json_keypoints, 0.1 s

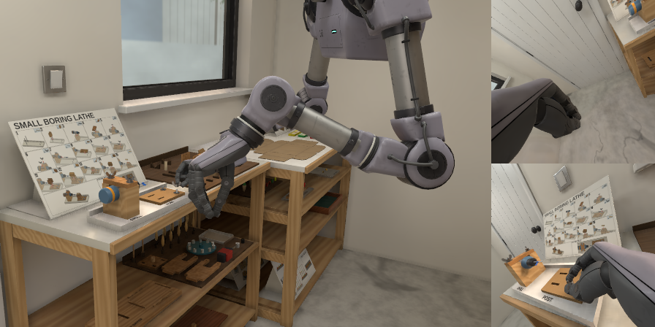R 445 -325 61, 42 77 -48, 90 -41 14, 0, tips 16 38 124, 21 55 125, 5 45 63, -12 43 56, -28 40 51. L 345 322 213, -3 16 -99, -100 5 4, 0, tips 14 -41 124, 21 -51 125, 5 -50 125, -11 -51 122, -29 -52 109. Base. Camera 349 1074 493, -8 -97 -25, -100 7 4
{"right": {"points": [394.7, -417.5, 119.2, 436.4, -321.3, 59.8, 454.4, -329.5, 62.6], "thumb": [15.6, 38.2, 124.2], "index": [21.1, 54.9, 124.9], "middle": [5.0, 44.7, 63.1], "ring": [-11.8, 42.9, 56.4], "little": [-27.8, 40.2, 51.1]}, "left": {"points": [348.8, 302.1, 331.1, 335.1, 322.1, 213.2, 355.0, 321.0, 212.4], "thumb": [14.1, -41.2, 123.9], "index": [20.7, -51.0, 125.2], "middle": [5.0, -50.2, 125.4], "ring": [-11.1, -50.8, 121.8], "little": [-29.1, -52.0, 109.4]}, "base": [0.0, 0.0, 0.000]}

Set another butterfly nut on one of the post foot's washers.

{"right": {"points": [394.1, -414.6, 122.1, 435.5, -320.5, 59.2, 453.5, -328.6, 62.3], "thumb": [17.9, 45.2, 122.0], "index": [20.1, 48.2, 122.2], "middle": [5.0, 44.7, 63.5], "ring": [-11.8, 42.2, 56.7], "little": [-27.8, 40.2, 51.4]}, "left": {"points": [348.8, 302.1, 331.1, 334.9, 322.1, 213.2, 355.2, 321.0, 212.4], "thumb": [14.2, -43.1, 122.4], "index": [20.7, -49.6, 124.5], "middle": [5.0, -49.4, 125.0], "ring": [-11.4, -50.7, 121.8]}, "base": [0.0, -0.2, 0.000]}
